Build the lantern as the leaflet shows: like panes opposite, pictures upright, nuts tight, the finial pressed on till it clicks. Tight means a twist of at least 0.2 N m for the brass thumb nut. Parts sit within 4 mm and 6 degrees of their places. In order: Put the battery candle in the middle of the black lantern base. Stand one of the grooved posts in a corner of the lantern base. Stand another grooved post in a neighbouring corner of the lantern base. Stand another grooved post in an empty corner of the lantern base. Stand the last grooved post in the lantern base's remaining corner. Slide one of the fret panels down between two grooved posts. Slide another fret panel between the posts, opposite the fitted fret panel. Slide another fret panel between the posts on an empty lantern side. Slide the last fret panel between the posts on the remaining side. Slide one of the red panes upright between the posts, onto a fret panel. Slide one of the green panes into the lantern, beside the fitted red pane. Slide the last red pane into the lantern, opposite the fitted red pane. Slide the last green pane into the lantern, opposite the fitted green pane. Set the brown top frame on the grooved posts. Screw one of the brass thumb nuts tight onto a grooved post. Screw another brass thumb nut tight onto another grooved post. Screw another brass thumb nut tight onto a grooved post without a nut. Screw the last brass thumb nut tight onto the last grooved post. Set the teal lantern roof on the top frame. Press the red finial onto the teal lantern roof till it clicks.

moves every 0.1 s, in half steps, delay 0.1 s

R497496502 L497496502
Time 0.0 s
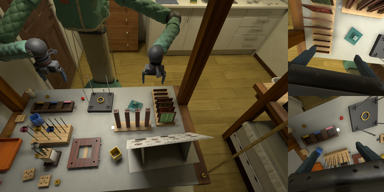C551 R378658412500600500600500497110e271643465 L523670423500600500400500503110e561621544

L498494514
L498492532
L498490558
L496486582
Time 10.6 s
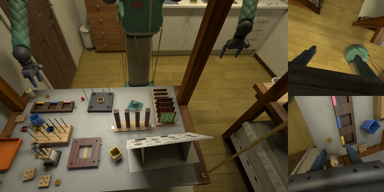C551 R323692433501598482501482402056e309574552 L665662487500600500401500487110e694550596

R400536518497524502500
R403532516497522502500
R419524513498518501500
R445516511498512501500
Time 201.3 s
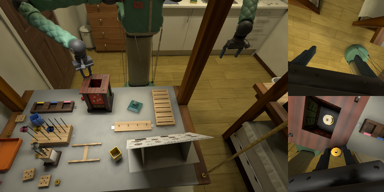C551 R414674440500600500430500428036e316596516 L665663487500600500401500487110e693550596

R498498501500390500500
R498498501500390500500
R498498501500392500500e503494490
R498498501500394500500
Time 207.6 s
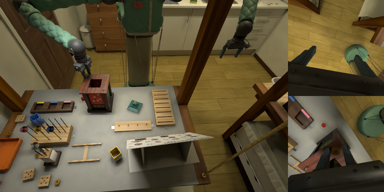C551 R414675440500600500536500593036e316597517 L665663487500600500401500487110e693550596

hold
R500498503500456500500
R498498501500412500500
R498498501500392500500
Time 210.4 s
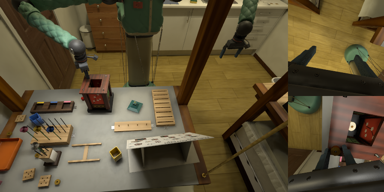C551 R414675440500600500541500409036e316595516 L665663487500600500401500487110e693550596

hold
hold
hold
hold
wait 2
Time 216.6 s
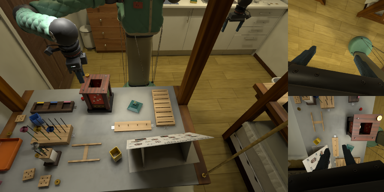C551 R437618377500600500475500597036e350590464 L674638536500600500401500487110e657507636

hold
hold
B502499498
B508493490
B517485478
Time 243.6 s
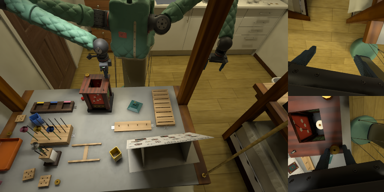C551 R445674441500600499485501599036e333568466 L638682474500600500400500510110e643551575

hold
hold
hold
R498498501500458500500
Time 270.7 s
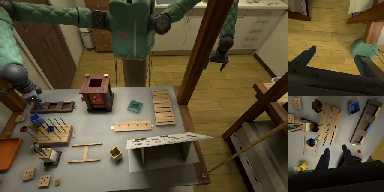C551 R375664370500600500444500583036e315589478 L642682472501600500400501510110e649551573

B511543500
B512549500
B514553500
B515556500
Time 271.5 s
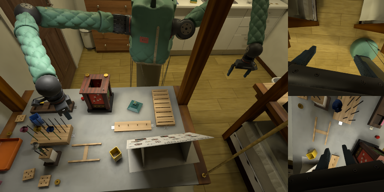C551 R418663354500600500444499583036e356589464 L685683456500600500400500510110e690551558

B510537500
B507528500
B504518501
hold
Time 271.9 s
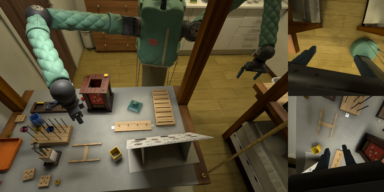C551 R430663350500600500444500583036e368590460 L697683452500600500400500510110e701551554

hold
hold
hold
hold
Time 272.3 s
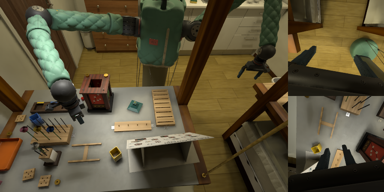C551 R429663350500600500444500583036e369589459 L696682453500600500400500509110e702551554

hold
hold
hold
hold
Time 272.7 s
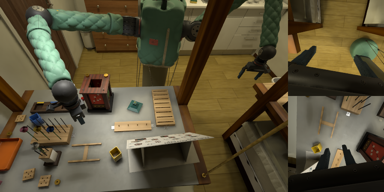C551 R430663350500600500444500583036e369589459 L697683452500600500400500509110e702551554

hold
R497500500500500500503
R488508484501500502500
R475518466504498502500
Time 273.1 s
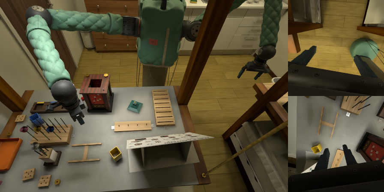C551 R429664348499600501444499583039e369590458 L697682453500600500400500509110e702551554

R461530444505498503500
R450540430505498503500
R446544423507498505500
R442544421507498505500e551524426
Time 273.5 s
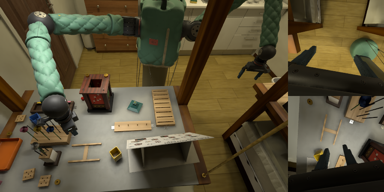C551 R420672334497600506443494582039e375594447 L697683452500600500400500510110e702551553

R444544420505498506500
R444544420505498506500
R444544420505496506500
R442544421505496506500
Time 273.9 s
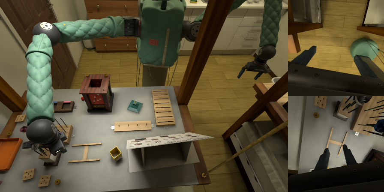C551 R409682317493599511441487580039e387601433 L697682452500600500400500509110e702551554

R441548419505498506500
R445552424505498506500
R451564429505498506500
R457574440505498506500
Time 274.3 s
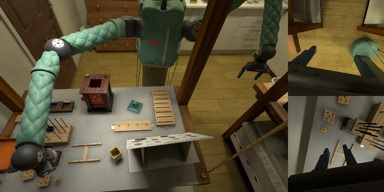C551 R398693300489598515441481578039e403614416 L697682452500600500400500509110e702551554

R469588458
R479594476500498503500
R488582492
R496560501
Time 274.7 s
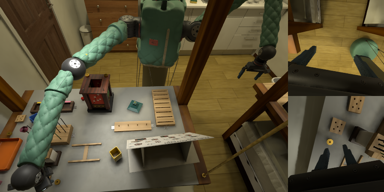C551 R393712293488598517440479577039e417632407 L697683452500600500400500510110e702551554

R498530507
hold
hold
hold
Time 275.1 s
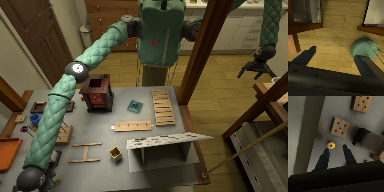C551 R393716293487598517440479577039e418634407 L697682453500600500400500509110e702551554

hold
hold
hold
R501496507
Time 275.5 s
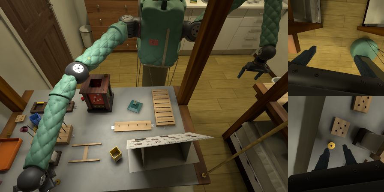C551 R393716293487598517440479577039e418635407 L697682452500600500400500509110e702551554

hold
hold
hold
R504512502
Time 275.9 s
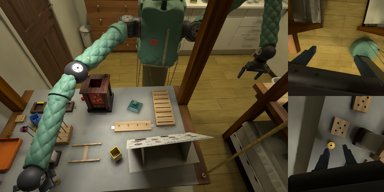C551 R393716293487598517440479577039e417634407 L697682452500600500400500509110e702551554

R509528498500498500500
R510542500
R507542502500498500500
R502540506
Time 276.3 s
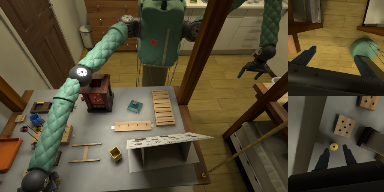C551 R395724292487598517439479577039e423641405 L697683452500600500400500510110e702551554

R502530506
R501518507
hold
hold
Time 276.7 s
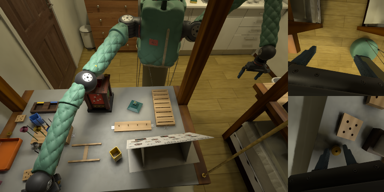C551 R395729291487598517439479577039e428647403 L697682452500600500400500510110e702551554

hold
R502496512500500500471
hold
hold
hold
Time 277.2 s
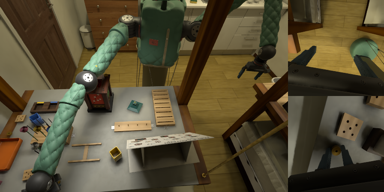C551 R395729291487598517439479577027e428647403 L697682452500600500400500509110e702551554

hold
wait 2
R500476510
R500452510
R500420510
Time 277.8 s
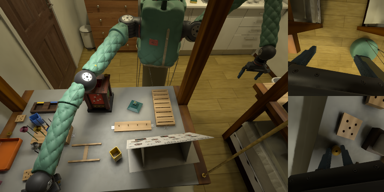C551 R395725291487598517439479576027e424642404 L697683452500600500400500510110e702551554

R500402510
R502388512500496500500e484432505
R501388514500492500500
R501388520499486498500
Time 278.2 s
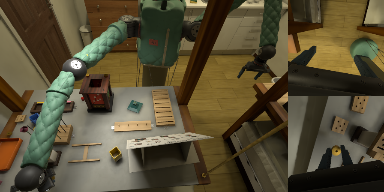C551 R395704293486598516437479575027e415625409 L697682453500600500400500509110e702551554

R503386526499482498500
R502386532499478498500
R503390533500474497500
R504396543500466497500
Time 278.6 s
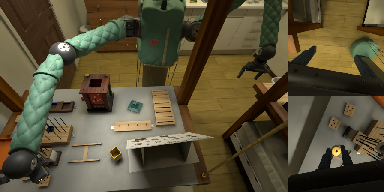C551 R396681298485598513426480564027e403607418 L697682452500600500400500509110e702551554

R508408555500456497500
R510438574499440496500e431448570
R514468588498428494500e421462581
R512488595499424493500
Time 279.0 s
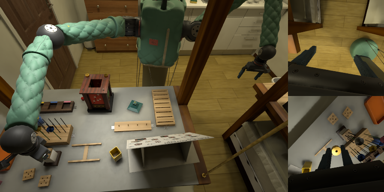C551 R399667313483598505406482529027e387595434 L697682452500600500400500510110e702551554

R513494594501424494500
R516496594502422493500
R518496593502422493500
R517496596502420493500e441514580
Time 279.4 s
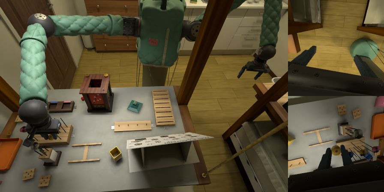C551 R402666332486599496405486473027e370595454 L697682452500600500400500510110e702551554

R517496596503424495500e450512575
R517496596503424495500e454514574
R519496598503422495500
R519496598506422495500
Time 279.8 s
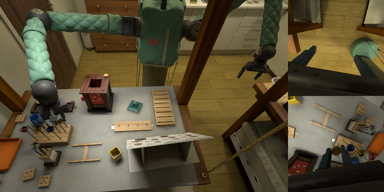C551 R406665352493599492433489426027e359598472 L697682453500600500400500510110e702551554

R517496599508420497500
R519496598506422498500
R518496600506422498500e473524565
R518494600506420498500e475522565
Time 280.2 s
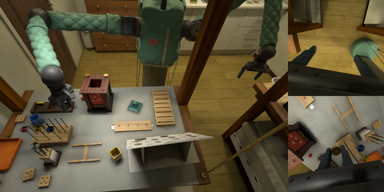C551 R409665372498600493484493402027e351604488 L696682452500600500400500510110e702551553

R517494599507422499500e479524560
R517496599507422499500e480528559
R517496599507422499500e484528556
R516496597507424502500e485528555
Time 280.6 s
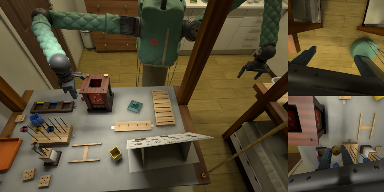C551 R413664393501600497540497408027e346610502 L697682453500600500400500510110e702551553

R515494593505426503500e487528554
R511494575504440502500e493524539
R509496557504454502500e496516527
R506498531503476500500
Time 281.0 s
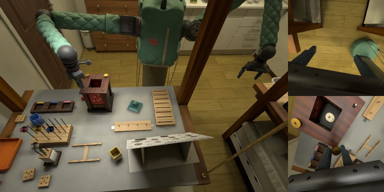C551 R415663409500600499575500434027e344615512 L697682453500600500400500509110e702551553

hold
R500498503
hold
R500498503
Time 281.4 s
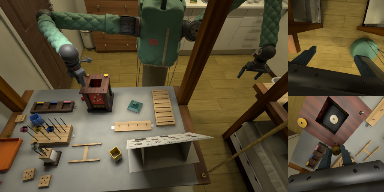C551 R415663410500600500578500437027e344616513 L697682452500600500400500510110e702551553

hold
R501498502
R502496499
hold
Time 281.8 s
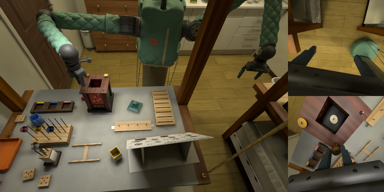C551 R415663410500600500577500437027e344615513 L696682453500600500400500510110e702551553

hold
hold
R500498503493498491500
R500498503485498481500
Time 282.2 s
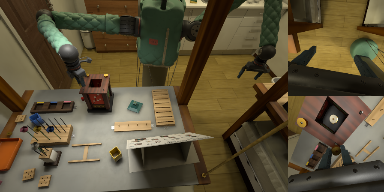C551 R416663409502600498578497437027e344616514 L697682452500600500400500510110e702551553

R497496502480500478500
R497496502481502479500
hold
R500498500496500495500
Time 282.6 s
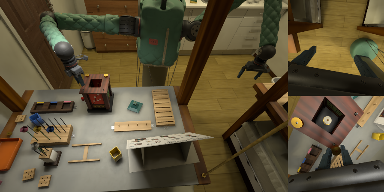C551 R415663410515598487576480438027e342623524 L696682453500600500400500509110e702551553

hold
hold
R502496503505500506500
R502496503507500509500
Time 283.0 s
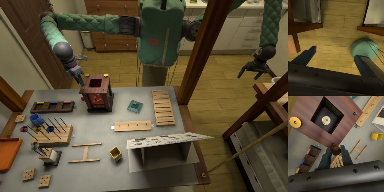C551 R415663409515598488576481438027e342623523 L696682452500600500400500510110e702551553

R501498502506500508500
hold
hold
hold
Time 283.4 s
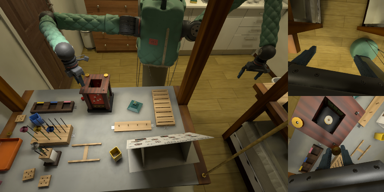C551 R415663409511599491577485438027e343621521 L696682452500600500400500510110e702551553

R500510503496500498500
R500522503493500495500
R501528504494500492500
R500524503494500492500
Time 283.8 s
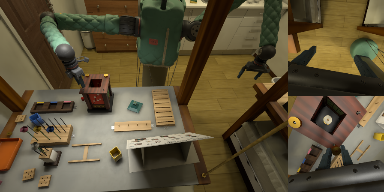C551 R415667409514598488576481438027e342623524 L697682453500600500400500509110e702551553

R500516503
R501506502
R501504502
R501504502
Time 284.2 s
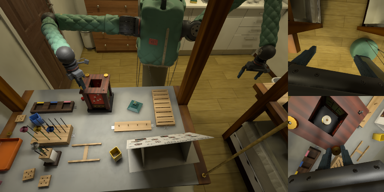C551 R415670409516598486576479439027e342625525 L696682452500600500400500509110e702551553

R501506502
R501508502
R500506503
hold
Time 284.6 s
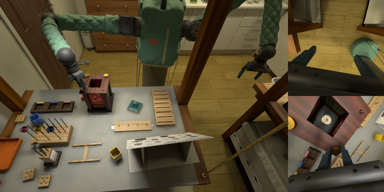C551 R415672409516598486576479439027e342625525 L696682452500600500400500510110e702551553

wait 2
R501496502500500500510
R501496502500500500509
hold
R500498503
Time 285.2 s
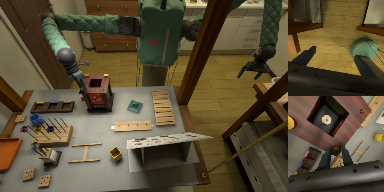C551 R415672409516598486576479438036e342625525 L696682452500600500400500510110e702551553

hold
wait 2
R501498502504500505500
R501500502509500511500
R500504500514500517500
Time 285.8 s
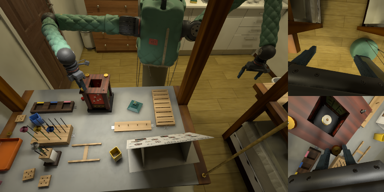C551 R415672409514598488576481438036e342624522 L696682453500600500400500509110e702551553

R498506501516500520500e505464448
R500502500514500517500
R498498501510500513500
hold
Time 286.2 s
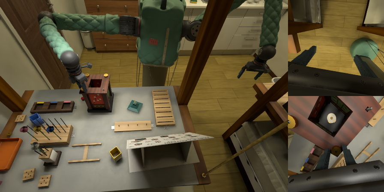C551 R415674409502600498578497437036e343618514 L697682452500600500400500510110e703551553

R500498503502500503500
hold
R501498502500500500500
R500498503500500500474
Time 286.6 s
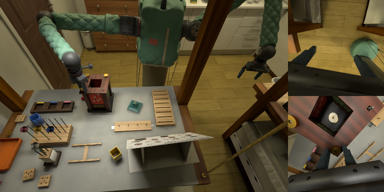C551 R415674409500600500578500437036e344617513 L696682453500600500400500510110e703551553

hold
hold
hold
hold
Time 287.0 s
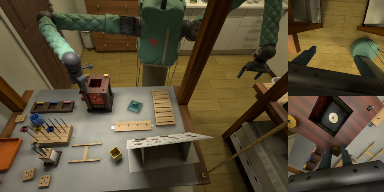C551 R415674409499600500578500437026e344618513 L697682452500600500400500509110e703551553

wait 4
R500498503499508498500
R500498503499544498500
R500498503500582500500
R500498503500604500500e501496494
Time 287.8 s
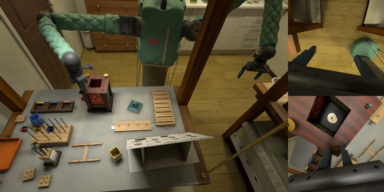C551 R415674409500600499563500423026e344618513 L697682452500600500400500509110e703551553

R500498503500608500500
R500498503500608500500
R500498503500608500500e501494494
R500498503500610500500
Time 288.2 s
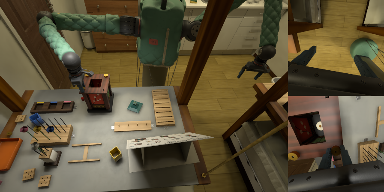C551 R415674409500600500491500400026e344618513 L697682452500600500400500510110e702551553

R500498503500610500500
R500498503500606500500e501496494
R499498506500608500500
R499498506500608500500
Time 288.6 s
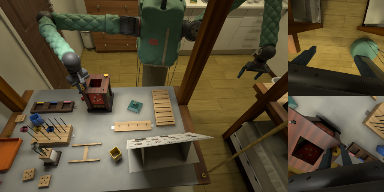C551 R415674409500600500423500437026e344617513 L697682452500600500400500510110e703551553

R501498504500608500500e502494493
R501498504500606500500
R501498504500606500500
R501498504500606500500e502494493
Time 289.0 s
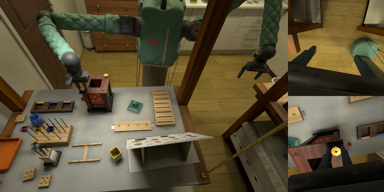C551 R415674409500600500400500510026e344617513 L696682452500600500400500510110e702551553

R500498503500608500500
R500498503500608500500
R500498503500610500500
R500498503500608500500e502494493
